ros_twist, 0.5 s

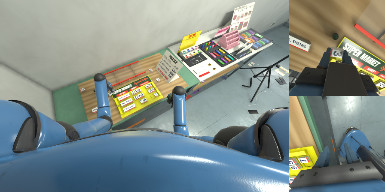R 410 -215 888, 0 0 -100, -86 -51 0, 47. L 496 329 892, 0 1 -100, 77 -63 0, 39. Base. Camera 93 1 1667, 44 1 -90, 3 -100 0

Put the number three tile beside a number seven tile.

right_twist: {linear: {x: 0.000, y: 0.000, z: 0.000}, angular: {x: 0.00, y: 0.00, z: 0.00}}
right_gripper: {position: 0.047}
left_twist: {linear: {x: 0.003, y: -0.293, z: 0.000}, angular: {x: 0.01, y: 0.00, z: 0.88}}
left_gripper: {position: 0.030}
cmd_vel: {linear: {x: 0.000, y: 0.000}, angular: {z: 0.000}}
